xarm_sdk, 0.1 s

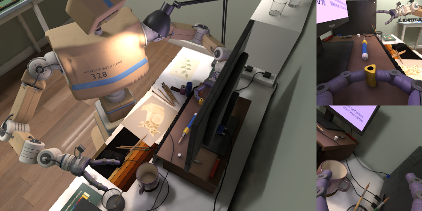R 550 -190 223, 65 74 -17, 69 -50 52, 126, tips 0 -74 146, 0 74 147. L 400 330 160, 44 -87 -21, -89 -45 1, 12, tips 0 16 129, 0 -13 130. Base. Camera 902 -155 1020, -54 27 -79, 48 88 -3
right.set_servo_cartesian([549.6, -190.2, 222.7, 107.9, -56.8, 123.3])
right.set_gripper_position(850)
right.move_thumb(0.0, -74.5, 146.1)
right.move_index(0.0, 73.8, 146.7)
left.set_servo_cartesian([400.3, 330.2, 160.0, 178.4, -77.9, -61.6])
left.set_gripper_position(82)
left.move_thumb(0.0, 16.2, 129.3)
left.move_index(0.0, -12.6, 130.3)
base.move(0.0, 0.0, 0.0)

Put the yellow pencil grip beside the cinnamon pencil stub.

right.move_thumb(0.0, -74.4, 146.1)
right.move_index(0.0, 73.6, 146.8)
left.set_servo_cartesian([400.9, 330.4, 157.3, 178.3, -77.9, -61.6])
left.set_gripper_position(0)
left.move_thumb(0.0, 12.2, 127.2)
left.move_index(0.0, -5.2, 125.9)
